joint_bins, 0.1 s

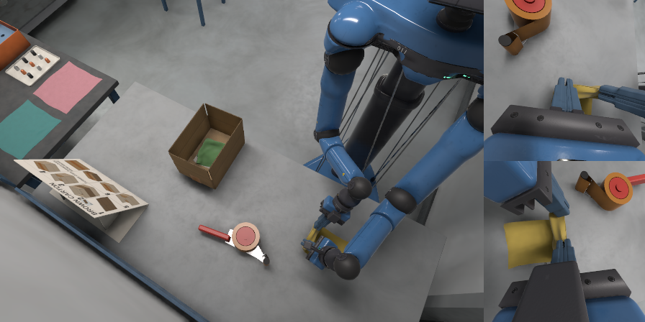R joints -40 5 117 -33 -101 23, 476 -39 111, 55 -24 -80, 0 -96 29, 3. L joints -15 32 75 37 -106 111, 558 -47 102, -18 -55 -82, -98 13 13, 3. Torso joints 671. Base. Camera 823 -96 1239, -35 -26 -90, -51 86 -5

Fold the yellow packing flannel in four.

126 130 126 124 126 127 16 131 127 130 133 127 127 0 128 128 128 128
